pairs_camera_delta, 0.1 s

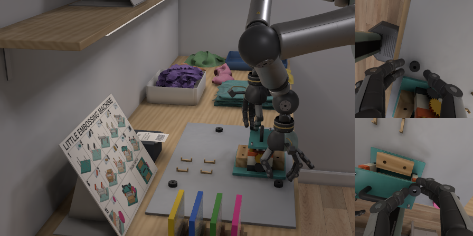R 264 21 1732, 1 93 36, -17 -35 92, 23, tips 0 -19 144, 23 13 145, 0 21 147, -23 88 141. L 317 170 1560, 0 93 36, -100 1 -2, 40, tips 0 30 145, 23 -28 147, 0 -28 147, -23 -103 129. Base. Camera 765, -1 -94 -35

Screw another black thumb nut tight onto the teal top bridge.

R: position x=+0 y=+0 z=+0 rotation rx=+0.2 ry=+27.3 rz=+10.2 grip=-15 thumb thumb_x=+0 thumb_y=+8 thumb_z=-3 index index_x=+0 index_y=-2 index_z=+0 middle middle_x=+0 middle_y=-10 middle_z=-3 ring ring_x=+0 ring_y=+1 ring_z=-1 | L: grip=+1 thumb thumb_x=+0 thumb_y=+0 thumb_z=+0 index index_x=+0 index_y=+0 index_z=+0 middle middle_x=+0 middle_y=+0 middle_z=-1 ring ring_x=+0 ring_y=+1 ring_z=+0 | base forward=+0 left=+0 turn_left=+0.0
